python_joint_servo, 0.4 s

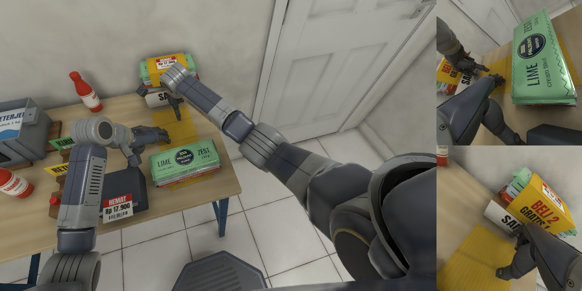R joints -4 57 -37 42 13 -63 32, 690 -46 25, -5 0 -100, 100 -2 -5, 53, tips 15 1 125, 15 93 126, 6 43 74, -10 40 66, -21 39 60. L joints 13 30 -31 85 31 -83 -40, 519 79 18, 3 13 -99, -51 85 10, 96, tips 15 29 113, 21 -122 114, 4 -122 116, -13 -123 111, -29 -118 91. Torso joints 584. Base. Head -18 56. Camera 102 -22 613, 53 -17 -83, -31 -95 0
right.servo_j([-0.067, 0.997, -0.640, 0.733, 0.221, -1.100, 0.563])
right.gripper.move(0.053)
right.move_thumb(0.015, 0.001, 0.125)
right.move_index(0.015, 0.093, 0.126)
right.move_middle(0.006, 0.043, 0.074)
right.move_ring(-0.010, 0.040, 0.066)
right.move_little(-0.021, 0.039, 0.060)
left.servo_j([0.234, 0.516, -0.533, 1.485, 0.549, -1.444, -0.696])
left.gripper.move(0.096)
left.move_thumb(0.015, 0.029, 0.113)
left.move_index(0.021, -0.122, 0.114)
left.move_middle(0.004, -0.122, 0.116)
left.move_ring(-0.013, -0.123, 0.111)
left.move_little(-0.029, -0.118, 0.091)
torso.move(0.584)
base.move(0.000, 0.000, 0.000)
head.move(-0.313, 0.974)

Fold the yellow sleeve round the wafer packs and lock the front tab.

right.servo_j([-0.077, 0.971, -0.647, 0.753, 0.226, -1.086, 0.543])
right.move_thumb(0.015, 0.000, 0.125)
right.move_index(0.015, 0.094, 0.126)
right.move_middle(0.006, 0.043, 0.075)
right.move_ring(-0.010, 0.040, 0.067)
right.move_little(-0.021, 0.039, 0.059)
left.move_thumb(0.015, 0.028, 0.113)
left.move_middle(0.004, -0.122, 0.115)
left.move_ring(-0.013, -0.124, 0.110)
left.move_little(-0.029, -0.119, 0.090)
head.move(-0.312, 0.973)
